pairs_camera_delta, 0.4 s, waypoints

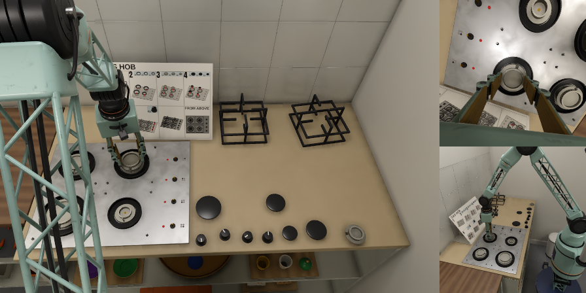R -326 36 1168, -3 61 79, -96 19 -19, 65. Camera 1005, 3 -61 -79

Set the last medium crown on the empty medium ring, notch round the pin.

position x=-1 y=+5 z=+6 rotation rx=+0.1 ry=+0.0 rz=+0.0 grip=-5
